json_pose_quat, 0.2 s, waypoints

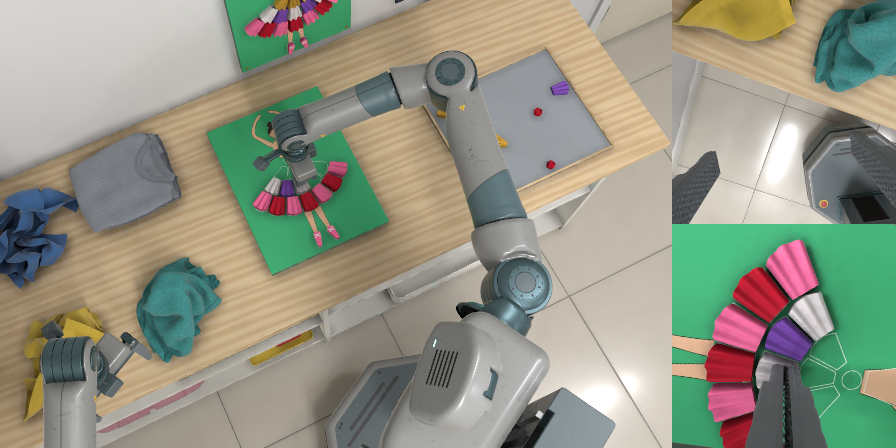R 621 -274 845, 0 0 -100, 88 -47 0, 3. L 560 324 1104, 0 0 -100, 0 -100 0, 128. Base. Camera 118 228 2479, 21 -27 -94, -81 -59 -1
{"right": {"position": [0.621, -0.274, 0.845], "rotation": [0.001, 0.859, 0.512, -0.001], "gripper": 0.003}, "left": {"position": [0.560, 0.324, 1.104], "rotation": [0.000, 1.000, 0.001, -0.001], "gripper": 0.128}, "base": [0.000, 0.000, 0.000]}

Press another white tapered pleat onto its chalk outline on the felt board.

{"right": {"position": [0.621, -0.274, 0.867], "rotation": [-0.001, 0.859, 0.512, -0.004], "gripper": 0.007}, "left": {"position": [0.561, 0.323, 1.104]}}
